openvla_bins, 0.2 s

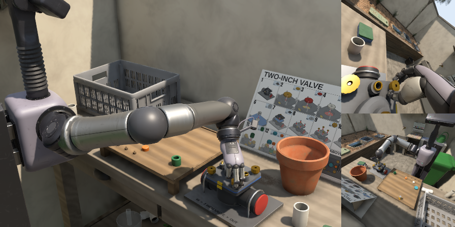R 181 187 1116, 4 90 42, 7 42 -90, 21, tips 12 23 104, 20 57 105, 5 57 105, -8 34 52. Base. Camera 768, -4 -91 -42

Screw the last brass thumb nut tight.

127 129 128 125 59 97 84 128 127 128 128 129 128 128 130 128 128 128 128 128 128 128
